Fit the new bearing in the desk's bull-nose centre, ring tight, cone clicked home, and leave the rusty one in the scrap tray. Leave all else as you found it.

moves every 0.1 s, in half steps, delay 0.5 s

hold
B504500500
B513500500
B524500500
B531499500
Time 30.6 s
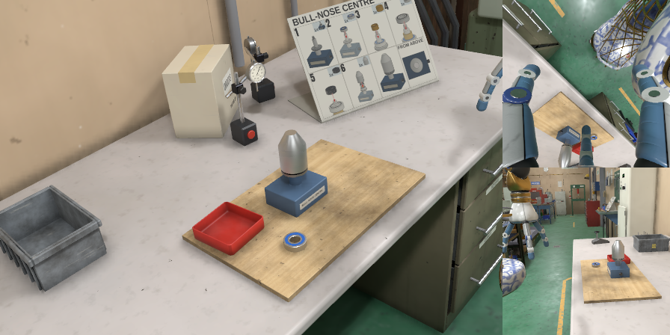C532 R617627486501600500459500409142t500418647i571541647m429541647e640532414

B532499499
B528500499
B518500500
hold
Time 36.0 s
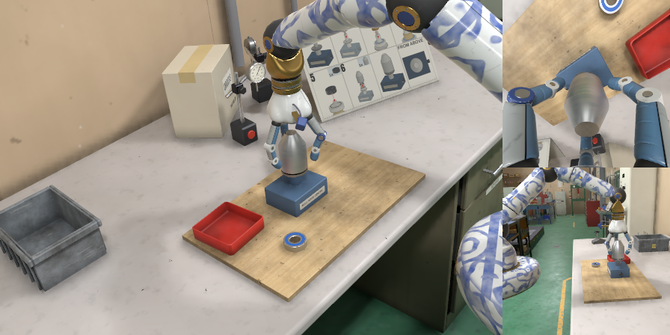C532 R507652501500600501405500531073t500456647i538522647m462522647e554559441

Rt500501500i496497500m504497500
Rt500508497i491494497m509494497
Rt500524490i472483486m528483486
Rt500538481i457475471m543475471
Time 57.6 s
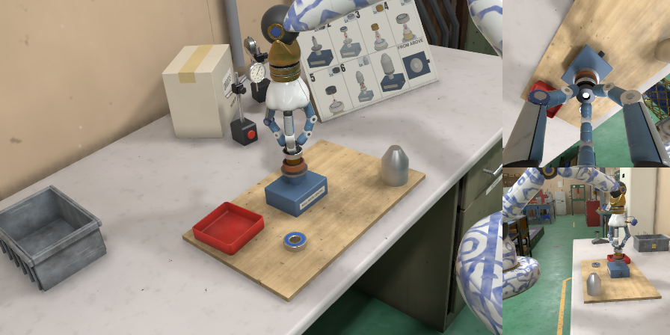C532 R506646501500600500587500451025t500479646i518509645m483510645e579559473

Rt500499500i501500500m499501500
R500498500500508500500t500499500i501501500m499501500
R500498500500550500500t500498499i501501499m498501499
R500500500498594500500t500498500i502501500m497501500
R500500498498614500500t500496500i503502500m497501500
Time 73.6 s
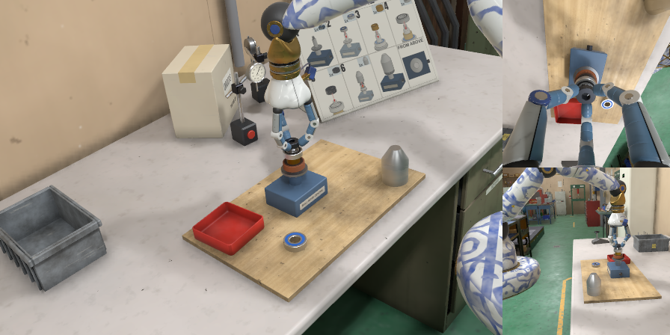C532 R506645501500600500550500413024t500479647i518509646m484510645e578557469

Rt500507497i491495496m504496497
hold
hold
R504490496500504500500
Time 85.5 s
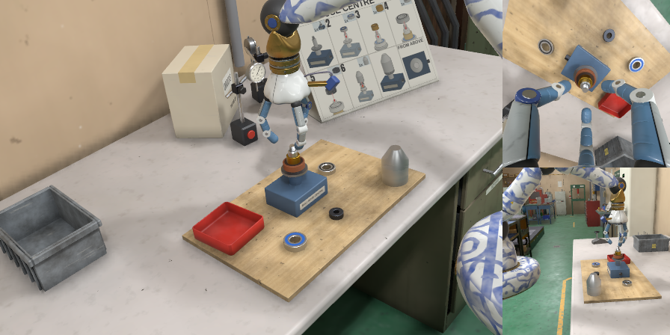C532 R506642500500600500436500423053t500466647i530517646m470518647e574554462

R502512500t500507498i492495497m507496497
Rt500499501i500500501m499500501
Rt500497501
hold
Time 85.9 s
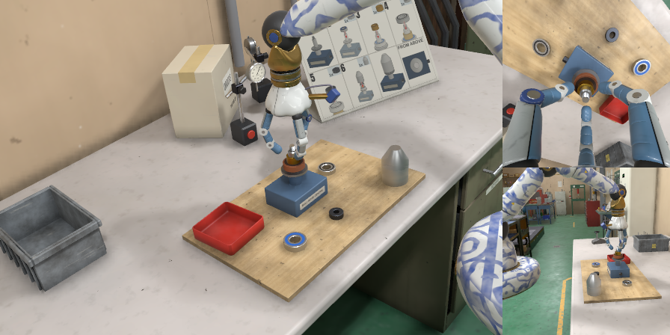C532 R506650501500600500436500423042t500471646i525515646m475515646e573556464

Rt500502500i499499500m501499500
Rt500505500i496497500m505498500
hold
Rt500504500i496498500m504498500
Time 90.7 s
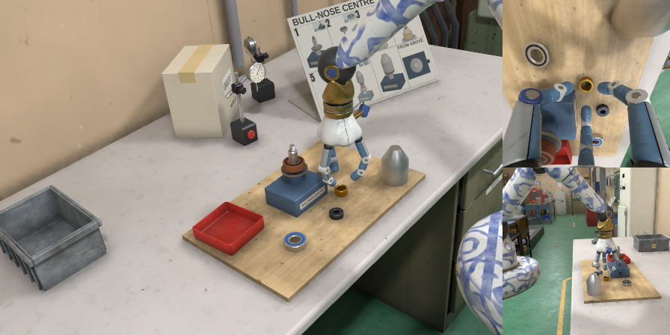C532 R531666501500600501527501404048t500467646i527516646m473516647e588553471

R440448498
R428490500
R428532500
R438558498
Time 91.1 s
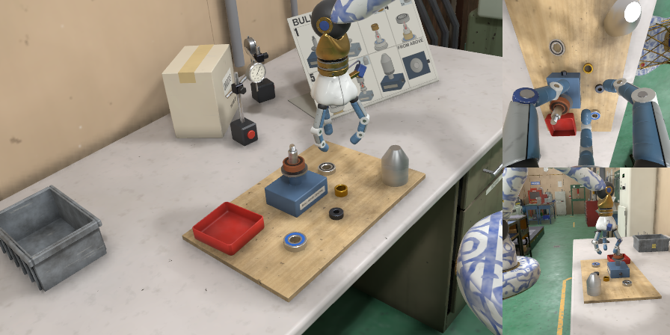C532 R529643501500600501527501404059t500463646i532518646m468519647e593546463

R456552500
R474536500
R490518500
hold
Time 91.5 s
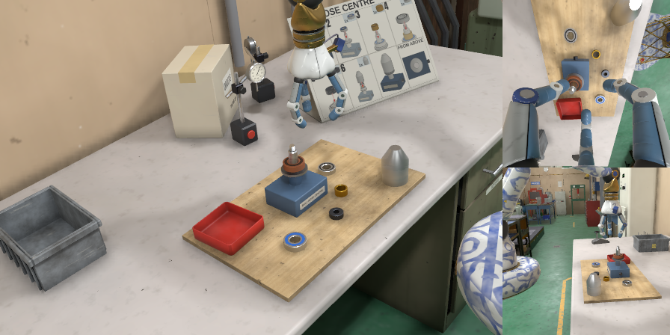C532 R517631501500600500527500404059t500463646i532518646m467519647e587549464

R500500500
hold
hold
R500510498
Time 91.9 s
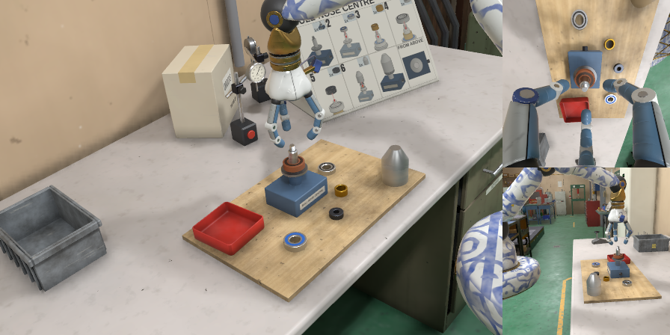C532 R507641501501600500527500404059t500463646i532518646m467519647e578556468

R500522498
R500538500
R500548500
R498548500
R500542500
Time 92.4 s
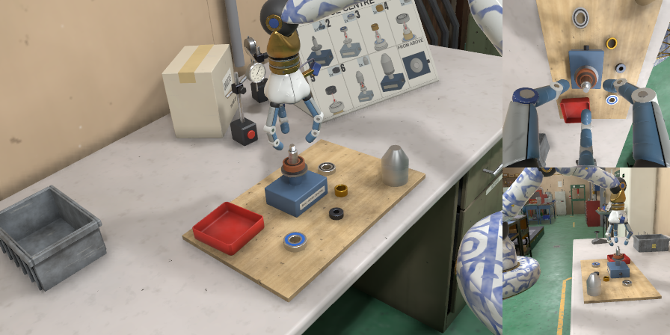C532 R506642501500600500527500404059t500463646i532518646m467519647e578556468

R500532500
R500520500
hold
hold
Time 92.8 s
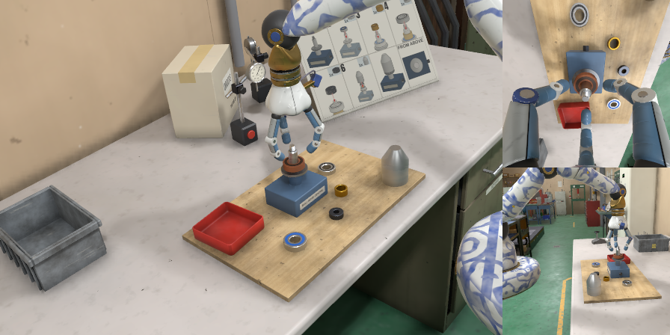C532 R506650501500600500527500404059t500463646i532518646m467519647e576558470

R500500500
hold
Rt500503500i498499500m502499500
Rt500505500i496498500m504498500
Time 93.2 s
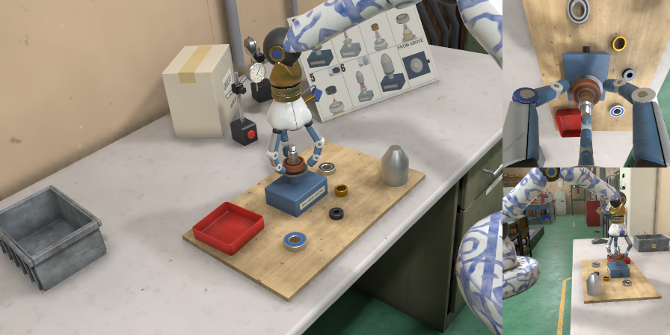C532 R506657501500600500527500404059t500463646i532518646m467519647e575561471

Rm504498500
Rt500505500i496498500m504498500
Rt500505500i496498500m504498500
Rt500505500i496498500m504498500
Rt500499500i496498500m504497500
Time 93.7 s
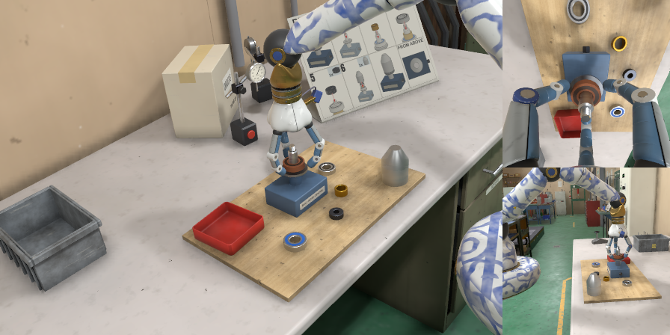C532 R506657501500600500527500404057t500464646i532518646m468518647e575561471

Ri501500500m504497500
Rt500504499i497498499m503498499
Rt500509498i492495497m508496497
Rt500513496i486492495m513493494
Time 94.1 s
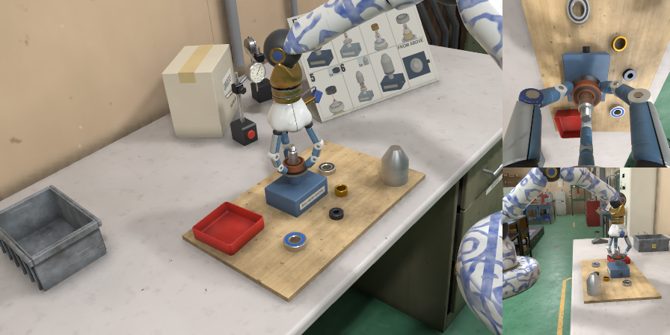C532 R506657501500600500527500404046t500470647i527516646m473516647e575561471

Rt500512496i485492494m514492494
R500496500
R500486500
R502474500
R502456500
R500440498
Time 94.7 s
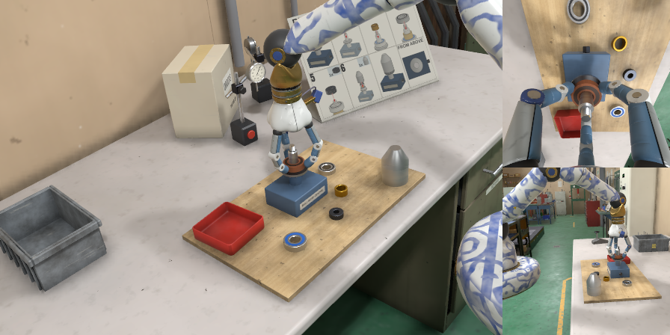C532 R506657501500600500527500404042t500471646i526515646m476514646e575561471

R498434496498498500500
R494440494498496500500
R474460482500494500500
R454482468500490500500
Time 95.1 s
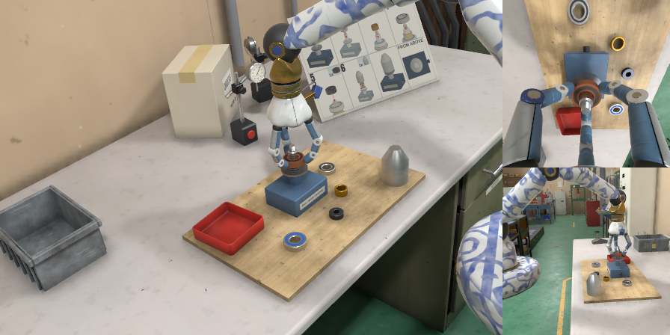C532 R506653501500600500527500404042t500471646i525514646m476514646e575560471

R436512456500486500500
R428534450500484500500
R426548448500482500500
R430556450500480500500
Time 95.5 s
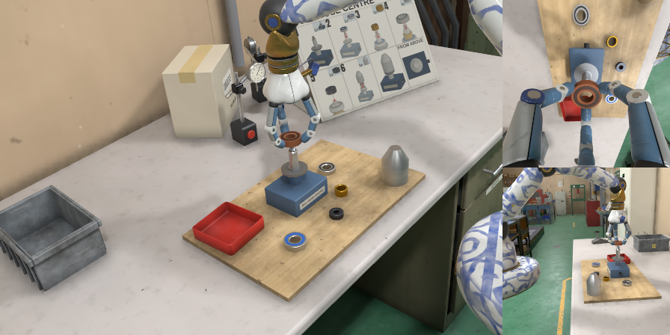C532 R505640500500600500529500404042t500471646i525515646m476514646e577556468

R432562454500480502500
R436566456500480502500
R446568462502484502500
R456566470502486502500
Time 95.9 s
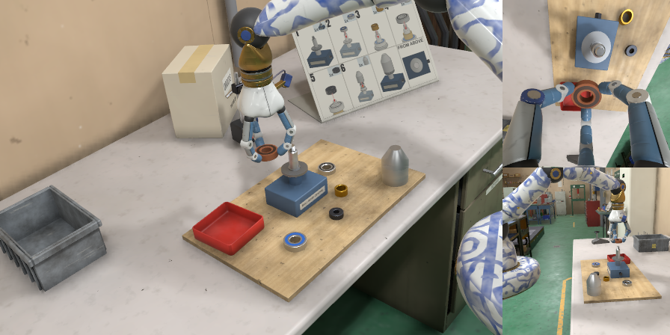C532 R491644490500600500539500408042t500471646i525515646m476514646e568561466

R474550482500492502500i486493495m514493495
R490532492500496502500
R498514498
hold
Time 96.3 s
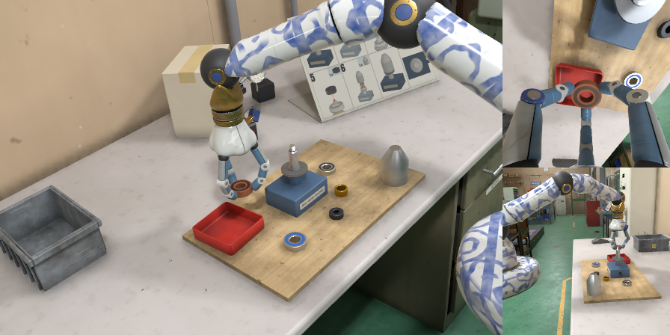C532 R476658480501600499553499415042t500471646i525515646m476514646e555574464

hold
hold
hold
R498510502
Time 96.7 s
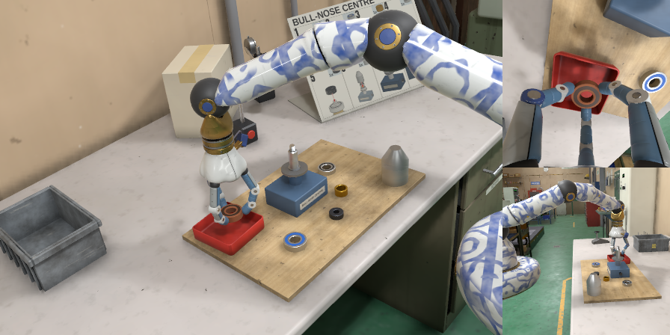C532 R471668476500600500557500418042t500471646i525515646m476514646e548582462

R496522502
R496532500
R498536500
R500530500
R500520500
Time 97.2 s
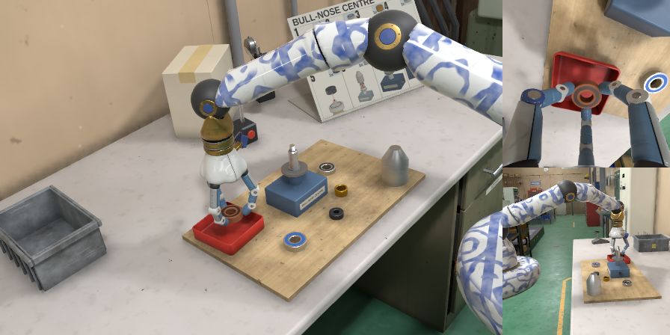C532 R471668476500600500557500418042t500472646i525515646m476514646e548582462

R500510500
hold
hold
hold
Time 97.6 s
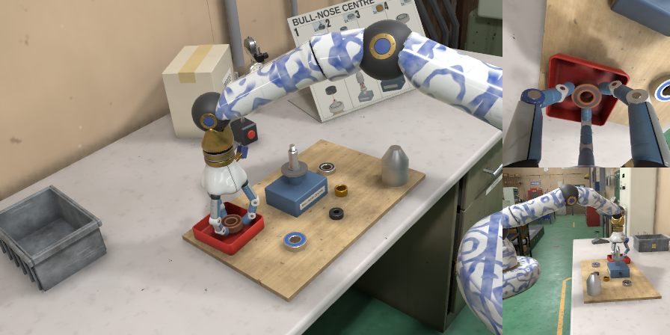C532 R471676477500600500557500418042t500472646i525515646m476514646e547586463

hold
Rt500508497i489495496m511495496
Rt500503499i496498499m504498499
Rt500499500i501500500m499500500
R500496500t500499500i501500500m499500500
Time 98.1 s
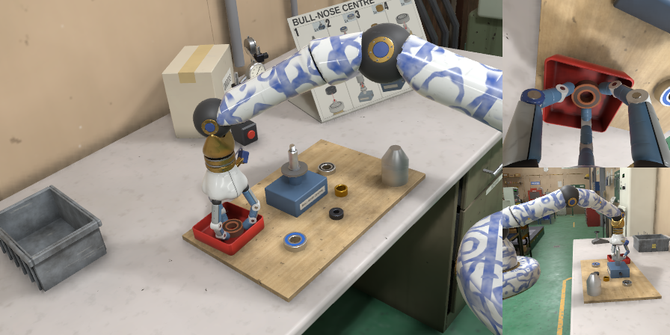C532 R471678477500600500557500418042t500472646i525515646m476514646e546587463

R500486500t500498500i501501500m499501500
R502472498t500498500i502501500m498501500
R506456496t500497500i503502500m497502500
R516450494500504500500t500497500i502501500
R542460482500508500500m498501500
R572476470500514498500e554426508
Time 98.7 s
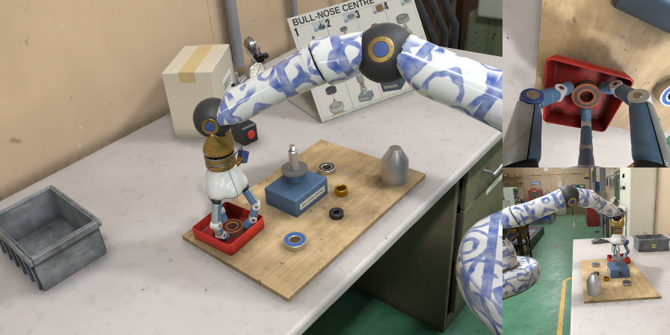C532 R471677477500600500557500418045t500470647i527516647m474515647e546587463

R588494462500518498500
R592508458498518500500i501500500
R588516460498518498500
R580518466498516498500
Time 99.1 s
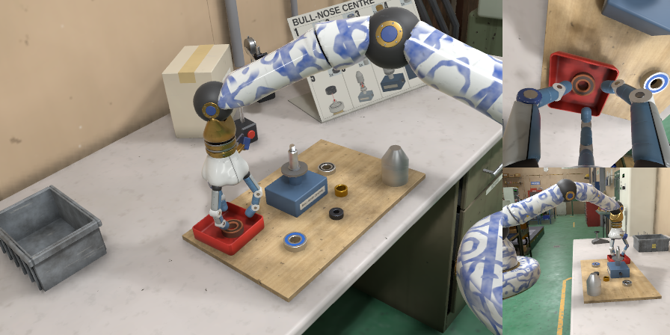C532 R473668475499600500555501417052t500466647i529517647m471517647e549581463

R558516476498510498500
R534510484
R514506492500502498500
R506502498
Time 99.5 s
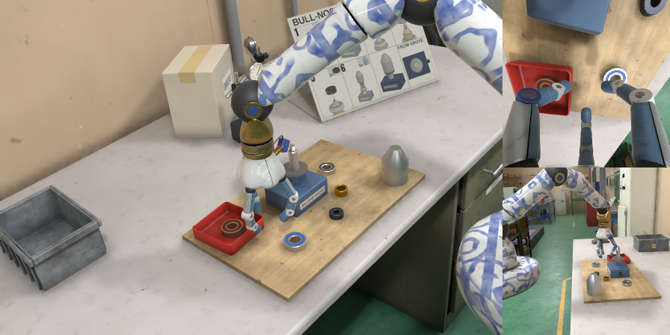C532 R492667467499600501545501410052t500466647i530517647m471517647e561565463

hold
hold
R498510500t500497500i502501500m498501500
R498520500m497502500
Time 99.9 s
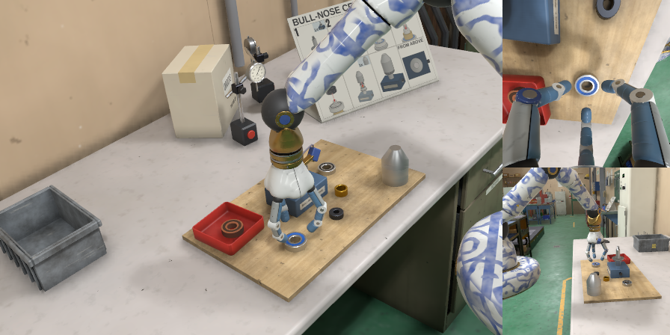C532 R503670462499600500539500408053t500466647i530517647m471517647e567557460

R498528500t500497500i502501500
R498530500
R498526500
R500518500
R502510500
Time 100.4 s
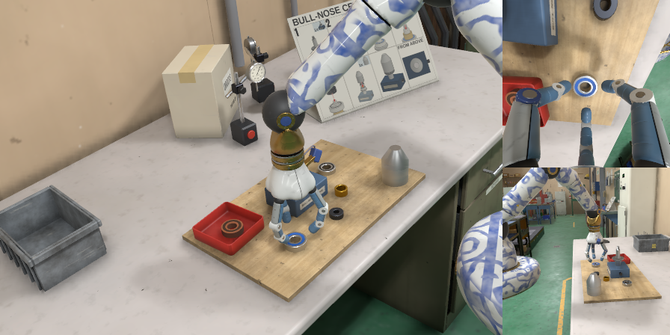C532 R503671462500600500538500408054t500465647i530518647m470517647e567558460

hold
R500500500
hold
Rt500503500i498499500m503498500
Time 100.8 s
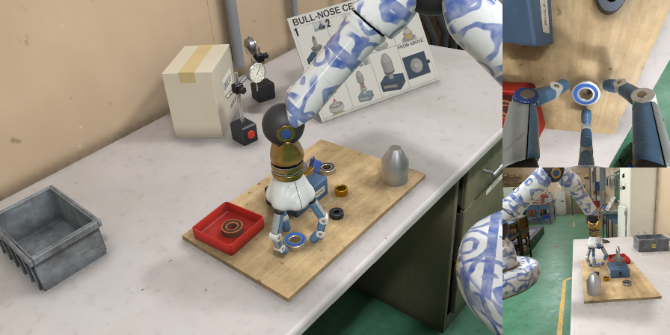C532 R502677462500600500538500408059t500462647i532519647m468519647e564561461

Rt500505500i496497500m505497500
Rt500505500
Rt500505500i496497500m505497500
Rt500505500i495498500m505497500
Rt500502500i495498500m505497500
Rt500499500i495498500m505497500
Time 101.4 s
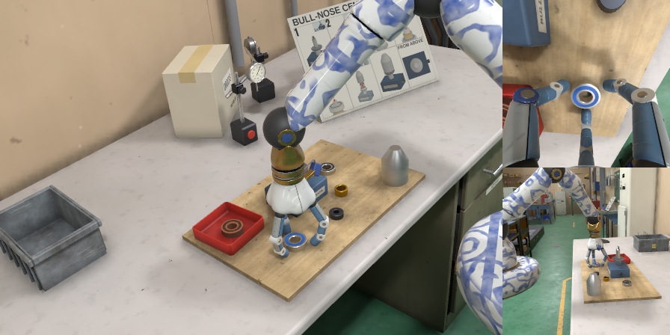C532 R503679462500600500538500408057t500464647i532518647m469518647e563561461

Ri500500499m506497500
Rt500505499i496498499m505497498
Rt500510497i490494496m510494495
Rt500513496i485491494m515491493
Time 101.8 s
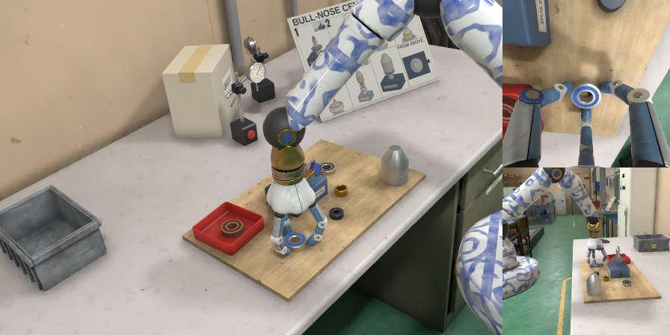C532 R503679462500600500538500408046t500469647i527515647m474515647e564561461

Ri485491494
R500496500
R500484500
R500468502
R500440506498504500500
R502414514498510500500
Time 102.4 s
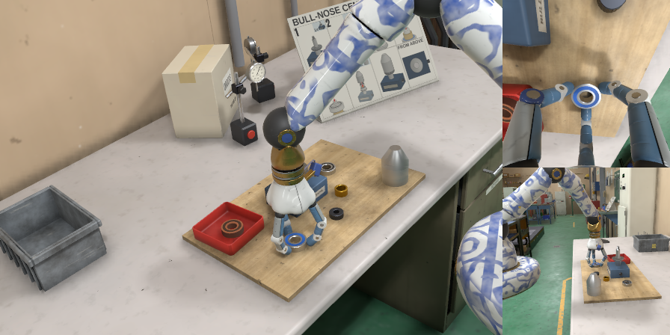C532 R503679462500600500538500408042t500470646i525515646m476514647e564562461

R504404530500512500500
R504402546500514500500
R506408562500516498500
R506418574500518498500
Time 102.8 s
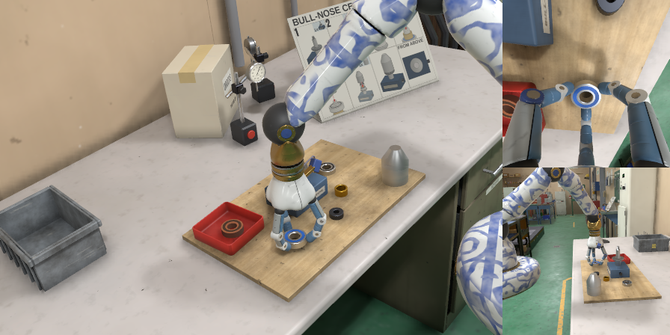C532 R503675462500600500539500408041t500470646i525514646m476514647e565560461

R508432586498518500500
R508444594498516500500
R508466596500512500500
R508490590502510500500
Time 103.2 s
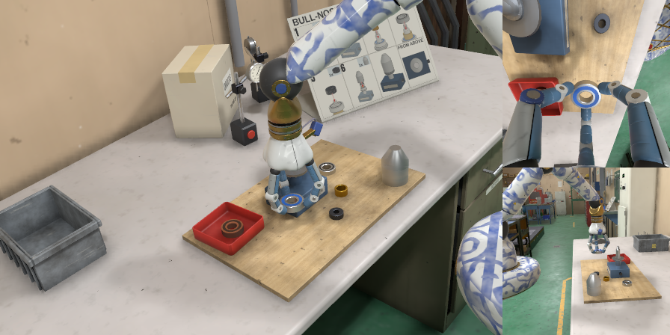C532 R503656468499600500530500405041t500470646i525514646m476514647e574552459

R506510562502508500500
R504520530
R500514508500502500500
R500504502t500512496i486492494m515493494
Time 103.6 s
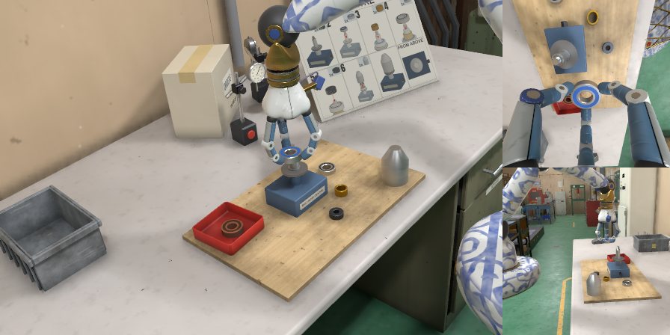C532 R505640487499600499517499402041t500470646i525514646m476514647e578551462

hold
R500500500502500500500
hold
hold
